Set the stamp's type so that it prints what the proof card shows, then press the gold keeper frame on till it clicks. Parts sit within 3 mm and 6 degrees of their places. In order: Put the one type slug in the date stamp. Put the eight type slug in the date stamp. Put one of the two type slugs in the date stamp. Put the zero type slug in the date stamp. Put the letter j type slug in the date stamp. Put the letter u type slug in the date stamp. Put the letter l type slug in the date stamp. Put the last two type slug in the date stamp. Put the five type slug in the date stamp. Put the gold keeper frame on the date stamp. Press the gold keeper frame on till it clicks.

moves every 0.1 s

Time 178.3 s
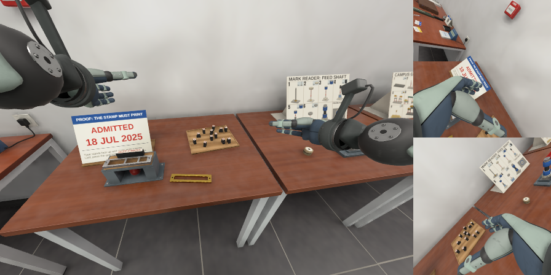C538 R550553332420526553559542569081t513490603i518589604m503590605r489590602e621555258 L452524330537521591587458475081t513510603i518411604m503411605r489410602e415515238

R499499499 L499500499
B502504503
B506515510
L497500499 B512528520
B517541530
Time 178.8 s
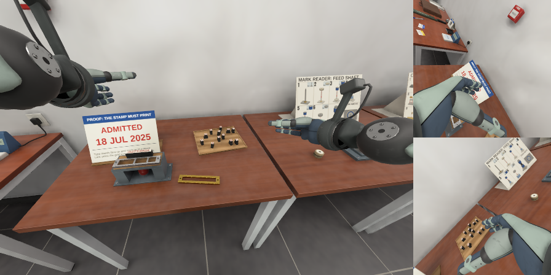C538 R549553332419525553559542569081t513490603i518589604m503590605r489590602e622554257 L451524330536521591587458475081t513510603i518411604m503411605r489410602e415515239

B520550536
B522554538
B521553537
B519547534
B515538528
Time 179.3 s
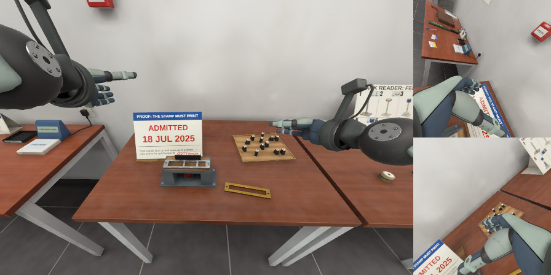C538 R550553332420526553559542569081t513490603i518589604m503590605r489590602e622555258 L452525330537521591587458475081t513510603i518411604m503411605r489410602e416515237

B510525519
B505512508
hold
hold
hold
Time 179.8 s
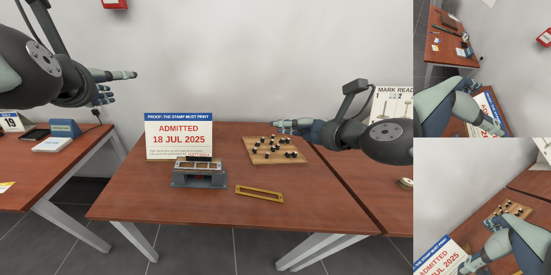C538 R550553332419526554559542569081t513490603i518589604m503590605r489590602e620555258 L452524330537521591587458474081t513510603i518411604m503411605r489410602e414515238

hold
hold
hold
hold
hold
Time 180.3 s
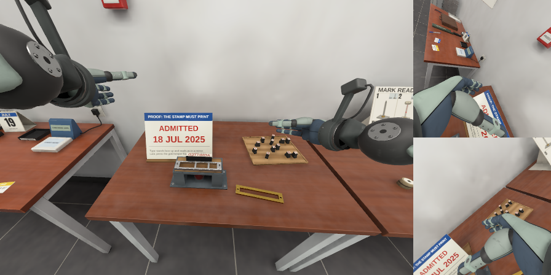C538 R550553332420526553559542569081t513490603i518589604m503590605r489590602e621555258 L452524330537521591587458475081t513510603i518411604m503411605r489410602e415515238

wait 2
Ri499500500m500496500r500499500
Ri498500500m500476497r500485501
Ri496500500m501455480r501459492
Ri496500500m502454466r502446467
Rm501470461r502460457
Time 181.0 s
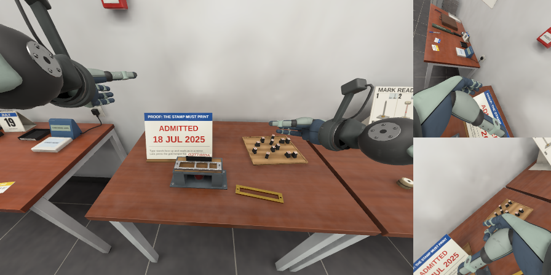C538 R550553332420526553559542569064t513490603i514589604m504542581r490541585e621555258 L452524330537521591587458475081t513510603i518411604m503411605r489410602e415515238

Rr502482464
Rr501497483
Rr500499494
Rt500501500i500498500r500501496
R499496501500500499500t500504501i500495501r500501497
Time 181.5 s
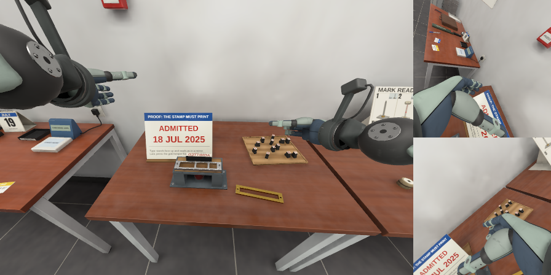C538 R550553332420526553559542569058t513490603i513586605m505536563r492534557e621555258 L452524330537521591587458475081t513510603i518411604m503411605r489410602e415515238

R499494505501500497500t500508501i500492501
R500496514502498489500t500510501i500492500
R500500524503497479500t500511501i500493499
R499505529503495472500t500511500
R499509528503493469500t500511500i500496499
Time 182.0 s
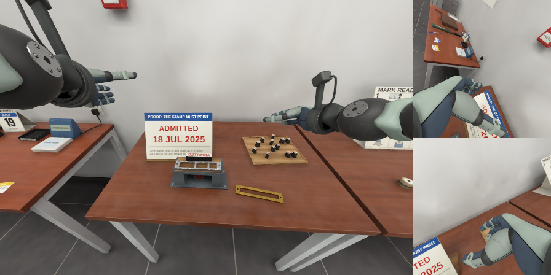C538 R550554343429549550564518574038t513504605i513573606m505536563r492534556e616547263 L452524330537521591587458475081t513510603i518411604m503411605r489410602e415515238

R499511526503491468500t500510500i500494500
R499513525503490468500t500510500i500491500
R499516524501488469500t500509500i500489500
R500517523500487470500t500509500i500490500
R500519522498486470500t500502499i500496499m500500499r500500499
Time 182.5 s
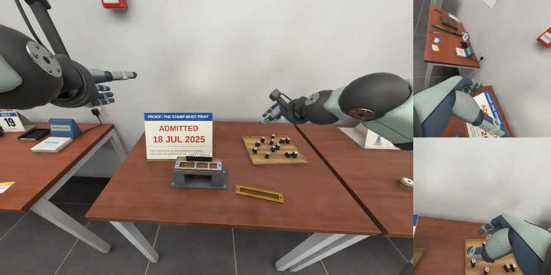C538 R551563355454579540549485586020t513517605i513562606m505536563r492534556e607540271 L452524330537521591587458475081t513510603i518411604m503411605r489410602e415515238

R500520520497485471500t499498500i499498500e483495519
R499522519495484472500t499500500i499498500
R499523517494483472500t500501500i500499500
R499525515492482473500t501507499i501493499
R500526514491482474500t500502500i500499500m500500501
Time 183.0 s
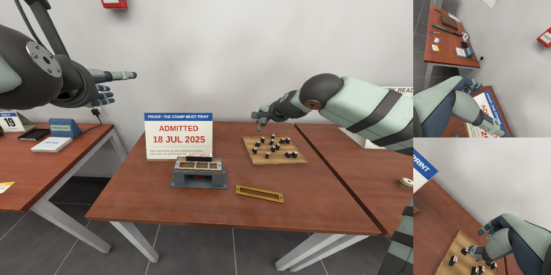C538 R552577366496598520505480598014t513520604i513557605m505536562r492534555e598537281 L452524330537521591587458475081t513510603i518411604m503411605r489410602e415515238

R500527512489482475500t500503500i500497500
R500527509488483477500t500500501i499502500
R501525505491487482500
R502522503494492488500
R502514501496496494500
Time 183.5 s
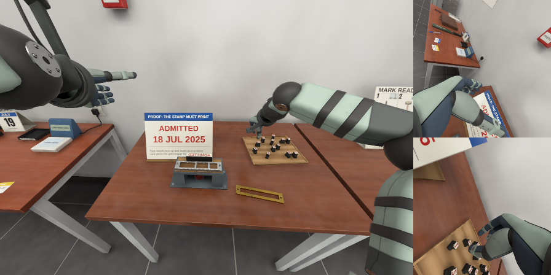C538 R554591369525597506478500598014t513521605i513558605m505536563r492534555e587536288 L452524330537521591587458475081t513510603i518411604m503411605r489410602e415515238

R501507500
R500502499
hold
R500500499
hold
hold
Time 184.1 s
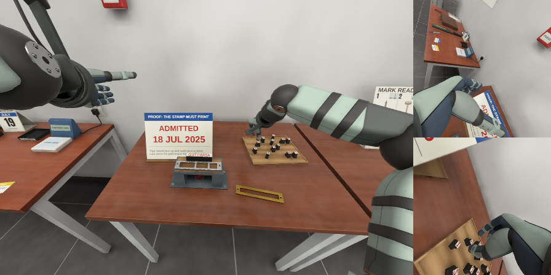C538 R554592369525597506478500597014t513521605i513558605m505536563r492534555e586537289 L452524330537521591587458475081t513510603i518411604m503411605r489410602e415515238

hold
hold
hold
R500498498
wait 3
R500502499
R501506499
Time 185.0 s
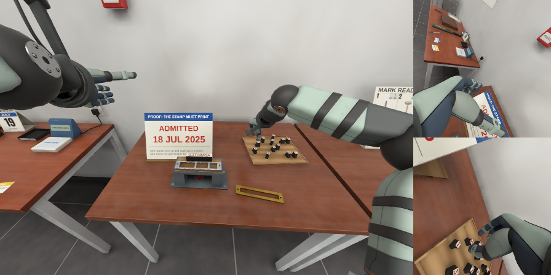C538 R554592369525597506478500597014t513521605i513558605m505536563r492534555e587537289 L452524330537521591587458475081t513510603i518411604m503411605r489410602e415515238

R504515501
R507524503e509515506
R509532504500499500500
R508534504
R506529502
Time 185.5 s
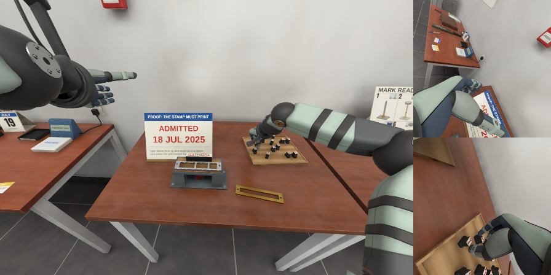C538 R558608371525597505477501597014t513521605i513558605m505536563r492534555e590544292 L452525330537521591587458475081t513510603i518411604m503411605r489410602e415515238

R503522501
R501513500
R500507499
hold
hold
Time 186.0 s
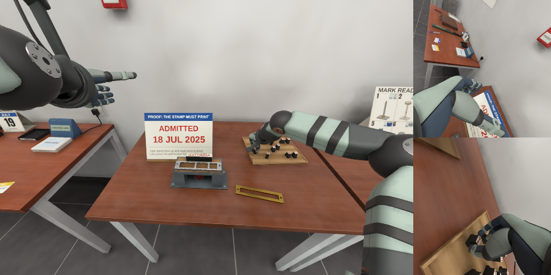C538 R558613372525597506477500597014t513521605i513558605m505536563r492534555e592547293 L452524330537521591587458475081t513510603i518411604m503411605r489410602e415515238

hold
R499500499t500505499i500497500
R499502499t500507499i500496500
Ri500496500
R500500499t500504500i500496500
Rt500503500i500496500
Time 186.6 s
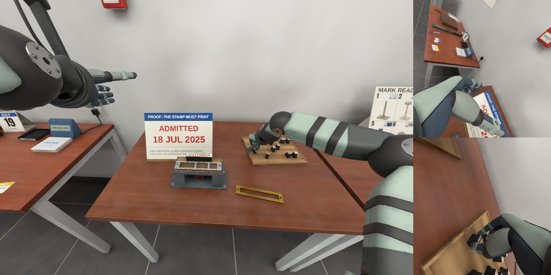C538 R558614372525597506477500597006t513527604i513554605m505536563r492534555e592547293 L452524330537521591587458475081t513510603i518411604m503411605r489410602e415515238

Rt500503500i500495500
Rt500502499i500497499m500500499
Rt500507498i501493498m500500498r500500499
R500495499t501511496i502489496m500500497r500500497
R500488499501499500500
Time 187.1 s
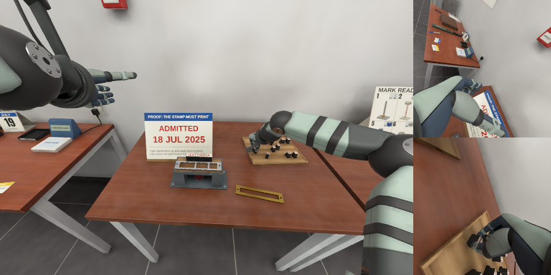C538 R558613372525597506477500597004t513528604i513552605m505536561r492534553e591547293 L452525330537521591587458475081t513510603i518411604m503411605r489410602e415515238

R498474497503494501500t501512496i502489496m500500497
R496463494505488502500r500500498
R494464490509479503500m500500497r500500498
R492472488511472503500r500500498e534512476
R490479487512469501500
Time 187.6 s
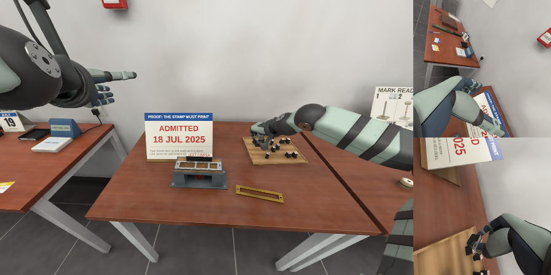C538 R555598369517596524450488586004t513528604i513552605m505536557r492534551e602546284 L452524330537521591587458475081t513510603i518411604m503411605r489410602e415515238

R487481487512469499500m500500497r500500498
R484482485511469496500
R483483484510468495500
R482485483509468493500m500501498r500501498
R482486483508469491500
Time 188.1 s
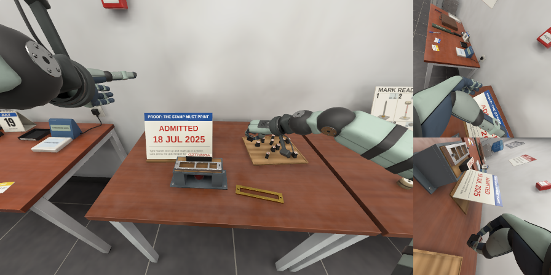C538 R546588361500587549408481534004t513528604i513552605m505537554r492534548e611550276 L452524330537521591587458475081t513510603i518411604m503411605r489410602e415515238

R481487482507469490500
R479488482506469489500
R479489482504469488500t502512497r499501500
R478490482503469487500e481483511
R478490482501469487500
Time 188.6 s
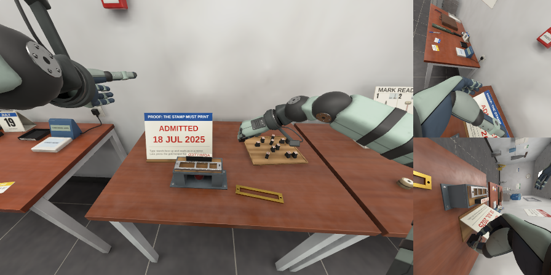C538 R534582352488584553403501476004t513528604i513552605m505537553r491536547e605544278 L452524330537521591587458475081t513510603i518411604m503411605r489410602e415515238

R478491482500469488500
R478492482498469488500
R478493482497469488500
R478493483495468489500
R478494483494468490500
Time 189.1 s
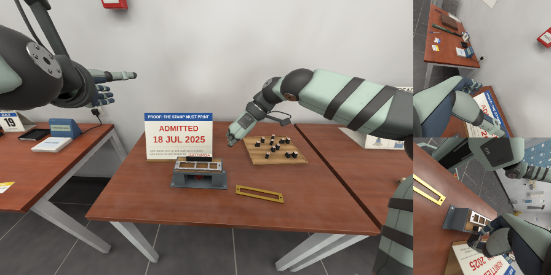C538 R524579343479589540430516430004t513529604i513552605m505537553r491536547e585530284 L452524330537521591587458475081t513510603i518411604m503411605r489410602e415515238

R478496484492468492500
R479497484491469493500e451491510
R480499484490470495500e459500512
R481500484489471497500e467508515
R482504485491477498500e478511516
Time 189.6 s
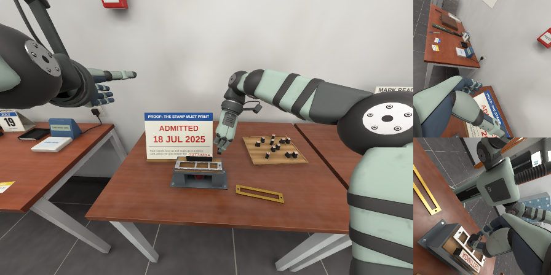C538 R513577334474596511482506402004t513528604i513552605m505537553r491536547e562527289 L452524330537521591587458475081t513510603i518411604m503411605r489410602e415515238

R485506488494485499500e487510512
R491506491497493500500e494508508
R496504495498498501500
R500502498
R501500499500500501500
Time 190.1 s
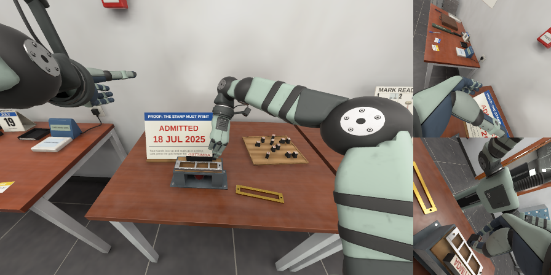C538 R508580330474597501496500400004t513528604i513552605m505537553r491536547e559530293 L452524330537521591587458475081t513510603i518411604m503411605r489410602e415515238

hold
R500500499
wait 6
R501500499
hold
hold
hold
R501500499501500500500
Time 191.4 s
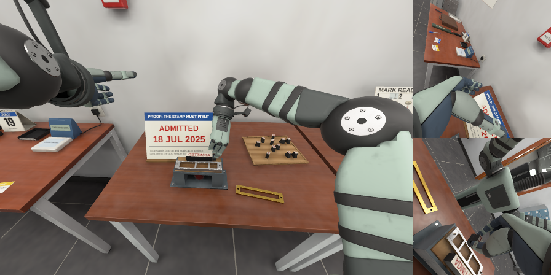C538 R508580330474596501496500400004t513528604i513552605m505537553r491536547e559530293 L452524330537521591587458475081t513510603i518411604m503411605r489410602e415515238

R501503499
R501505498502500499500
R502505498502500499500
R502504499502500500500
R502505499502500500500
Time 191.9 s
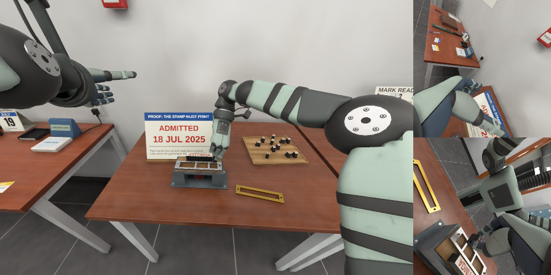C538 R509583331474597504496503400004t513528604i513552605m505537553r491536547e559529292 L452524330537521591587458475081t513510603i518411604m503411605r489410602e415515238

R502505499503499500500
R501505499
R501505499502500500500
R501505499504500500500
R500505498506500500500
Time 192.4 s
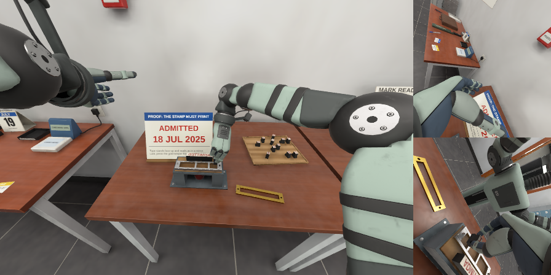C538 R509586331474596510497509400004t513528604i513552605m505537553r491536547e560527290 L452524330537521591587458475081t513510603i518411604m503411605r489410602e415515237

R500505497507500500500
R500505497505500499500
R500505498
R501505499502500500500
R501505499
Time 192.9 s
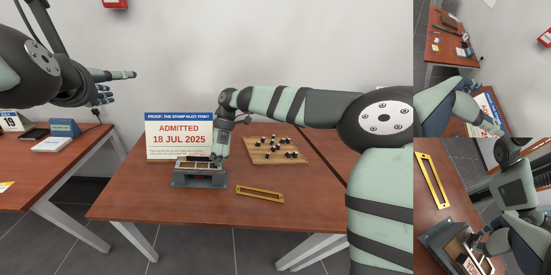C538 R510589330475596516497515401004t513528604i513552605m505537553r491536547e559525287 L452524330537521591587458475081t513510603i518411604m503411605r489410602e415515238

R501504498
R500503497
R500502497499500500500
R501501499494500500500
R501501502490500501500
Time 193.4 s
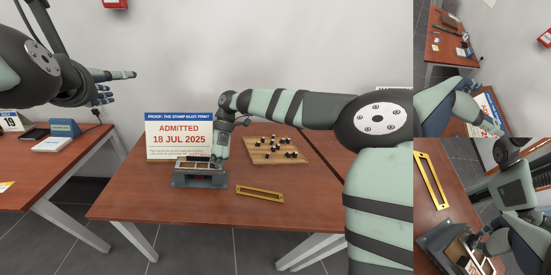C538 R510591330475596513497512401004t513528605i513552605m505537553r491536547e559526289 L452524330537521591587458475081t513510603i518411604m503411605r489410602e415515238

R501502503489500501500
R502503502491500500500
R502503501
R502504499
hold
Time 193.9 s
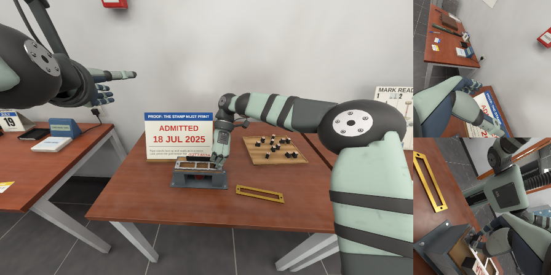C538 R510593331475597501497500400004t513529605i513552605m505537553r491536547e560532294 L452524330537521591587458475081t513510603i518411604m503411605r489410602e415515237

hold
hold
Rt501507498i501494499
Rt500501500i500499500
Rt500499500i500501500
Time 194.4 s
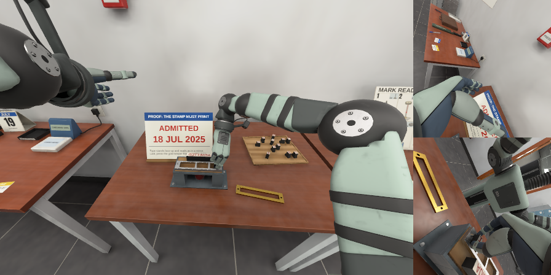C538 R510593331474597501497500400005t513528605i513553606m505537553r491536547e560532294 L452524330537521591587458475081t513510603i518411604m503411605r489410602e415515238

Rt500499500
Rt500499500i500501500
Rt500499500i500501500
Rt500495500i500504500
Rt500494500i500505500m500500502r500499504
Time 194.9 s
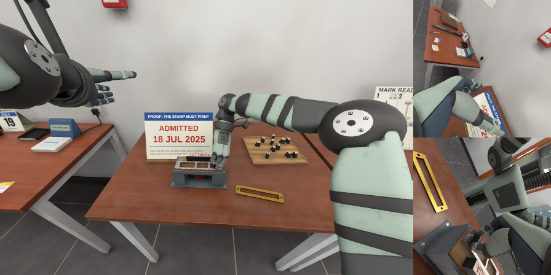C538 R510593331475597501497500400010t513525605i513556605m505537553r491536547e560532294 L452524330537521591587458475081t513510603i518411604m503411605r489410602e415515238

Ri500504500m500499506
Ri500501500m500498506r501499504
Rm500499506r501499504
Rm500500504r501499504
Rm500501503
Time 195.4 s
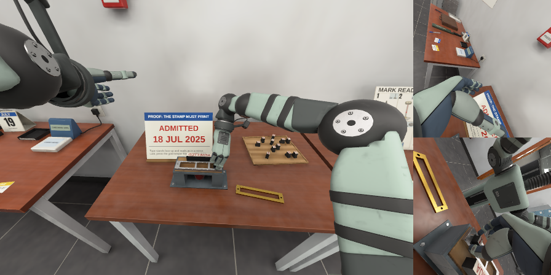C538 R510593331475597501497500400014t513521605i513559605m505536561r492534554e560532294 L452524330537521591587458475081t513510603i518411604m503411605r489410602e415515238

Rr500500502
R500500498
hold
R500497498
R501493498
R507487501501503501500
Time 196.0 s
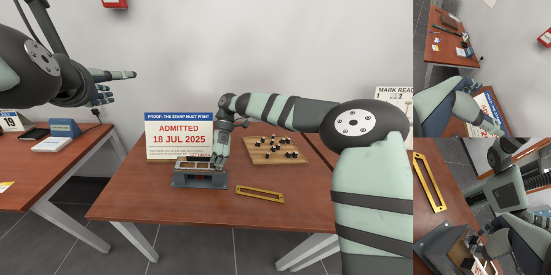C538 R510592330475597501497500400014t513521605i513559605m505537562r492534555e560531293 L452524330537521591587458475081t513510603i518411604m503411605r489410602e415515238

R518481506502509501500
R529480510504517503500
R535486510506525505500
R536493510506530507500
R536496510505532509500
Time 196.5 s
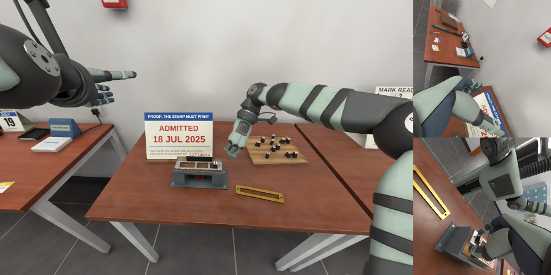C538 R524584336471594518462506408014t513521605i513559605m505537562r492534555e577528286 L452524330537521591587458475081t513510603i518411604m503411605r489410602e415515238

R536498511503532511500
R536499511501531512500
R536500511499530513500
R536500511497530515500e545529481
R536501512495529516500e542533482
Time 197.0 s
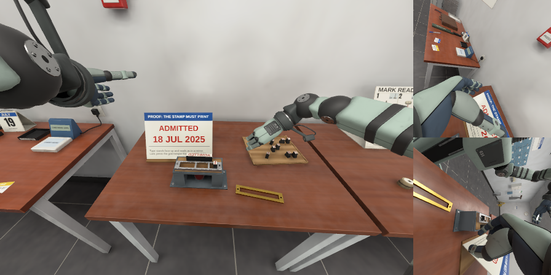C538 R543584343467587537417492444014t513521605i513559605m505537562r492534555e603537274 L452524330537521591587458475081t513510603i518411604m503411605r489410602e415515238

R536502512493528516500e535533483
R535502512491527516500e528532484
R535503512488527516500e523532486
R534503512486526515500
R534503512485525515500
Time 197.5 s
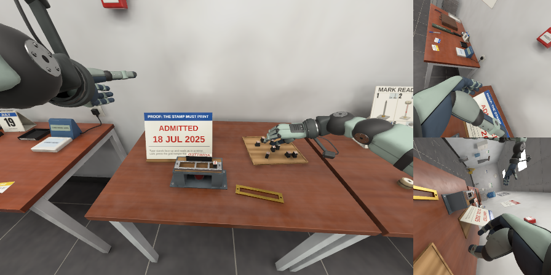C538 R560585350462584539408463491014t513521605i513559605m505537562r492534555e618554265 L452524330537521591587458475081t513510603i518411604m503411605r489410602e415515238

R533504512483525514500
R532505512482524513500
R531505512480523512500
R531505512479523512500
R530506511478523510500
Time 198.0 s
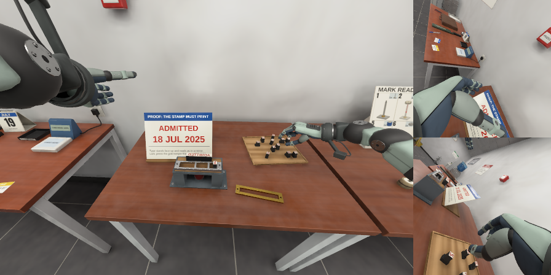C538 R580589358456586526431449551014t513521605i513559605m505537562r492534555e622562263 L452524330537521591587458475081t513510603i518411604m503411605r489410602e415515238

R529507511476522509500
R527508512475521507500
R526509512474520506500
R526511511474519505500
R526515511474518503500
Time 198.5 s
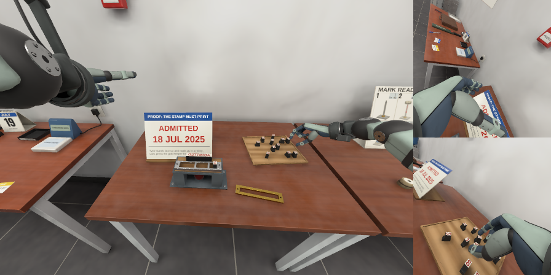C538 R594593363451587505461473588014t513521605i513559605m505537562r492534555e617557270 L452524330537521591587458475081t513510603i518411604m503411605r489410602e415515238

R523518510478515501500
R515519507485510500500
R507516503492505500500
R502510501
R500504499
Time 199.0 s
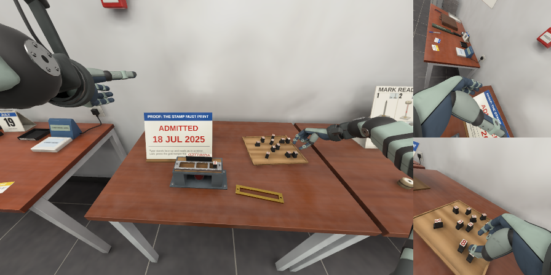C538 R602603367449585489480500598014t513521605i513559605m505537562r492534555e611556279 L452524330537521591587458475081t513510603i518411604m503411605r489410602e415515238

R499501499500500500500
hold
hold
hold
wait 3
R498498498
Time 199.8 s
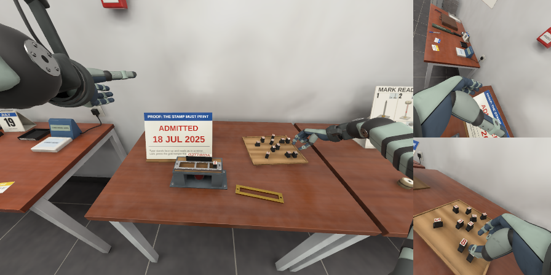C538 R602604367449585489480500598014t513521605i513559605m505537562r492534555e611557280 L452524330537521591587458475081t513510603i518411604m503411605r489410602e415515238

hold
hold
hold
R497501499
R495503498
R489508497
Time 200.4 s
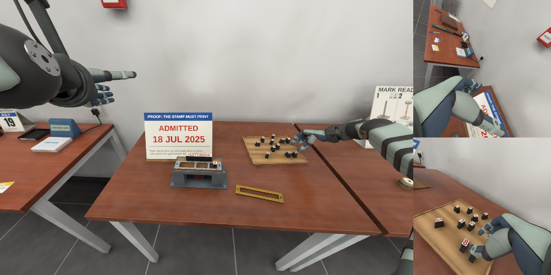C538 R601605366449585489480500598014t513521605i513559605m505537562r492534555e611557279 L452524330537521591587458475081t513510603i518411604m503411605r489410602e415515238

R484513496500501500500
R486516496
R491516497
R496511498
R498506499
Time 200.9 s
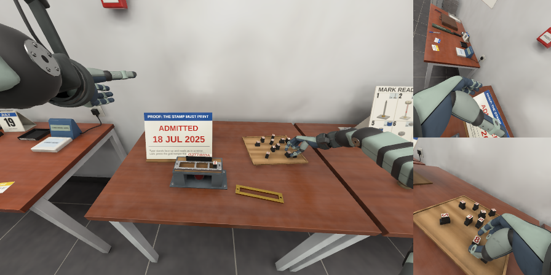C538 R596612365449585489480501598014t513521605i513559605m505537562r492534555e614559277 L452524330537521591587458475081t513510603i518411604m503411605r489410602e415515238

hold
hold
hold
R500500499t500504500i500497500
R501501499t500506500i500495500
hold
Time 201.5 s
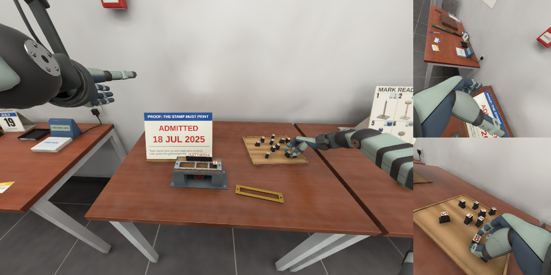C538 R596613366449585489480501598011t513523605i513556605m505537562r492534555e614560277 L452524330537521591587458475081t513510603i518411604m503411605r489410602e415515238

Rt500505500i500495500
Rt500505500i500495500
Rt500505500i500495500
R499499499t500503499i500496499
R499499499t500508497i501492497m500500499r500500499
R499495499t501512495i502488495m500500497r500500497
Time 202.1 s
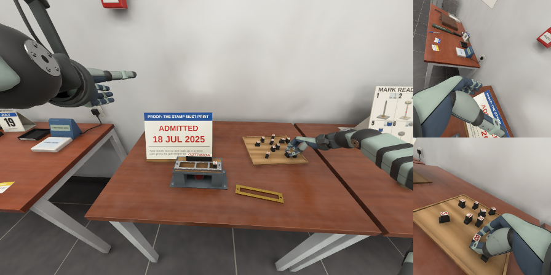C538 R596613366449585489480501598005t513527605i513552606m505537562r492534555e614560277 L452524330537521591587458475081t513510603i518411604m503411605r489410602e415515238

R498488498501500500500
R493473496502501500500t501513496i502488496m500500497
R486460493503502500500m500500497r500500498
R471457487507504500500r500500498e511495477
R457463482510506500500m500500497r500500498
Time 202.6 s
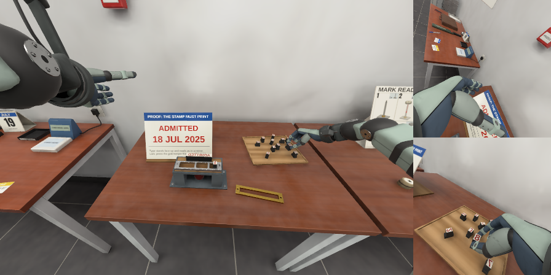C538 R590599363448586496484495599004t513528604i513552605m505537557r492534551e617556270 L452524330537521591587458475081t513510603i518411604m503411605r489410602e415515238

R450471478510507501500
R447476478508507501500m500500498r500500498
R444480478506506501500m500500498
R442483477504505501500e501500498
R442486477502504501500m500500498r500501498
